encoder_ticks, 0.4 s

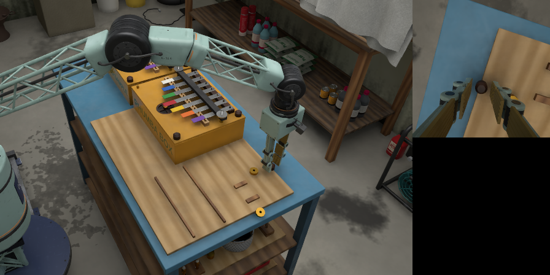R joints 29 60 51 0 69 52, 942 -502 44, 0 0 -100, -99 -17 0, 39. Torso joints 17. Base. Camera 206 -1215 1072, 39 62 -68, 86 -51 3
2376,2734,2623,2049,2837,2634,39,17,0,0,2048

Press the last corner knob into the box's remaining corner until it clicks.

2376,2736,2627,2049,2831,2634,16,17,0,0,2048
